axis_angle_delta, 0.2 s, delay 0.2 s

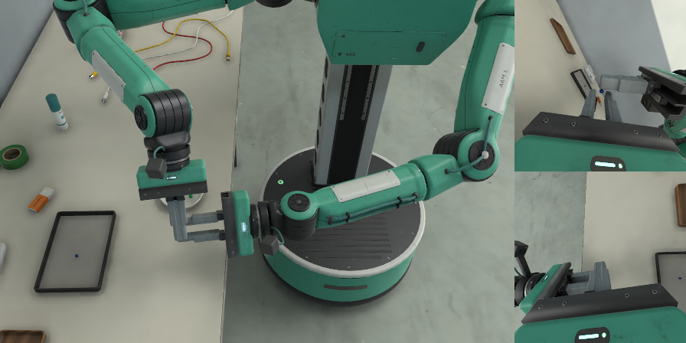R 586 -413 120, 51 9 -85, 18 -98 0, 0. L 565 -412 97, 16 -99 1, -58 -9 81, 18. Camera 1078 -270 830, -67 -1 -75, -2 100 0

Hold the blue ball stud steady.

right position: -0.3 -0.1 -0.2
left position: 0.0 0.0 0.0; rotation: -0.07 -0.98 -0.18 0.1
